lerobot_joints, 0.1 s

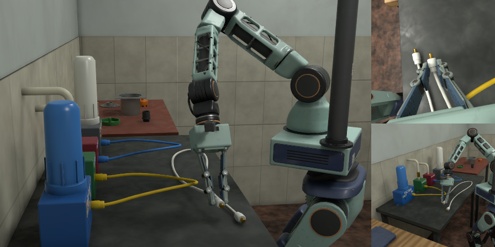R joints -3 52 66 126 -46 27 -36, 155 418 894, -31 35 -88, 74 67 0, 19. Torso joints 362. Base. Camera -274 1444 1345, 44 -87 -23, -89 -45 1
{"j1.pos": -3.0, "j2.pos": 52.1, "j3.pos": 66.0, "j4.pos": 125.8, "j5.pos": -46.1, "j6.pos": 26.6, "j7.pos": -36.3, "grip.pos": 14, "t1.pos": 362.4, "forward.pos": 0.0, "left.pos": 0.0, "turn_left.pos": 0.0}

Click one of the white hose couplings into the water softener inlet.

{"j1.pos": 7.7, "j2.pos": 52.4, "j3.pos": 73.5, "j4.pos": 124.8, "j5.pos": -41.9, "j6.pos": 35.6, "j7.pos": -43.7, "grip.pos": 0, "t1.pos": 362.4, "forward.pos": -0.1, "left.pos": -0.1, "turn_left.pos": 0.0}
